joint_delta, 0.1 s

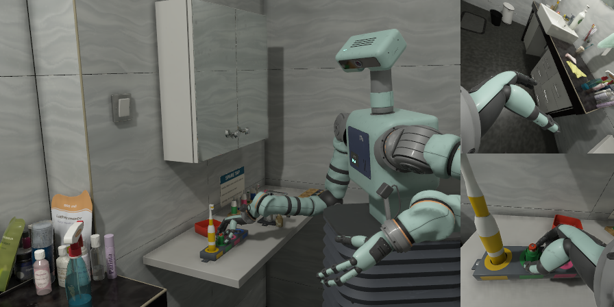R joints 9 14 -16 103 2 -72 116, 510 -215 801, 51 35 -78, 57 -82 0, 21, tips 13 16 104, 12 63 105, 5 37 62. L joints -58 56 49 132 97 -38 96, 295 457 1033, 64 -68 -37, -52 -73 45, 81, tips 13 10 103, 18 -89 104, 3 -89 105. Torso joints 275. Base. Camera 510 1225 1401, -3 -98 -19, -100 3 -3

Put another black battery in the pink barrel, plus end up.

R484513511546525467499496t500504500i500496500m500500500 B500500500
